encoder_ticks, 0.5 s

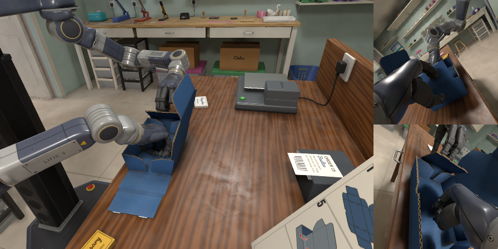R joints 44 49 -83 96 65 -55 -22, 476 -24 15, 8 14 -99, 44 88 16, 0, tips 11 40 119, 22 43 123, 3 48 123, -13 51 122, -27 53 109. L joints 58 56 -80 81 122 -72 -79, 461 110 85, 2 -54 -84, -2 84 -54, 43, tips 15 -18 124, 23 -75 125, 6 -77 125, -10 -40 65, -21 -39 59. Torso joints 481. Base. Camera 707 -505 448, -22 81 -54, 97 23 -4
2551,2604,1103,3135,2784,1422,1796,0,11,40,119,22,43,123,3,48,123,-13,51,122,-27,53,109,2710,2684,1138,2974,3435,1229,1144,43,15,-18,124,23,-75,125,6,-77,125,-10,-40,65,-21,-39,59,481,0,0,2048

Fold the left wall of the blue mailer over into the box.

2550,2596,1093,3118,2785,1423,1786,0,12,38,119,24,49,126,1,54,128,-13,52,122,-27,53,109,2675,2701,1123,2993,3392,1270,1194,55,15,-14,124,24,-83,126,6,-82,126,-10,-40,66,-21,-39,60,480,0,0,2048
